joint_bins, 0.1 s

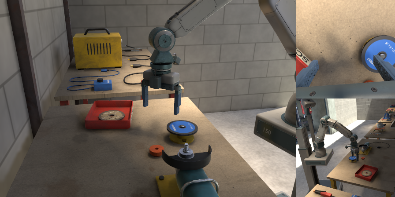R joints 38 31 20 98 -13 54 -44, 540 -206 88, 0 0 -100, -51 86 0, 110. Torso joints 449. Camera 918 487 424, -40 -84 -36, -90 43 -1

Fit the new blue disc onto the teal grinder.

127 121 132 140 128 124 123 255 128
